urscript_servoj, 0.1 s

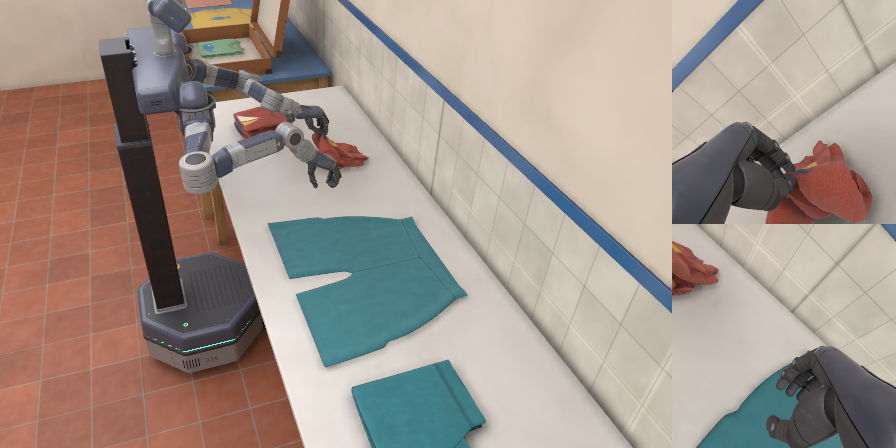R joints 94 89 -88 109 83 -56 12, 437 -383 163, 0 0 -100, 100 10 0, 31, tips 15 24 124, 21 70 125, 4 70 125, -13 70 122, -27 72 110. L joints 12 64 -82 97 8 -87 77, 553 -26 138, 37 0 -93, -93 0 -37, 0, tips 17 -44 123, 21 -58 126, 3 -54 125, -12 -49 122, -28 -51 109. Torso joints 542. Base. Camera -56 -1881 1226, 27 74 -62, 94 -33 1
servoj([1.6383, 1.5609, -1.5290, 1.9104, 1.4508, -0.9777, 0.2096]) # right
rq_move(172) # right
set_thumb([0.015, 0.024, 0.124]) # right
set_index([0.021, 0.070, 0.125]) # right
set_middle([0.004, 0.070, 0.125]) # right
set_ring([-0.013, 0.070, 0.122]) # right
set_little([-0.027, 0.072, 0.110]) # right
servoj([0.2068, 1.1246, -1.4351, 1.6851, 0.1345, -1.5208, 1.3413]) # left
rq_move(255) # left
set_thumb([0.017, -0.044, 0.123]) # left
set_index([0.021, -0.058, 0.126]) # left
set_middle([0.003, -0.054, 0.125]) # left
set_ring([-0.012, -0.049, 0.122]) # left
set_little([-0.028, -0.051, 0.109]) # left
set_torso([0.542])
set_base([0.000, 0.000, 0.0000])

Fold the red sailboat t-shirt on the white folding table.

rq_move(171) # right
set_thumb([0.015, 0.023, 0.124]) # right
set_ring([-0.013, 0.070, 0.121]) # right
servoj([0.2189, 1.0826, -1.5051, 1.7350, 0.0489, -1.5461, 1.3990]) # left
rq_move(254) # left
set_thumb([0.018, -0.060, 0.116]) # left
set_index([0.020, -0.044, 0.121]) # left
set_middle([0.004, -0.048, 0.123]) # left
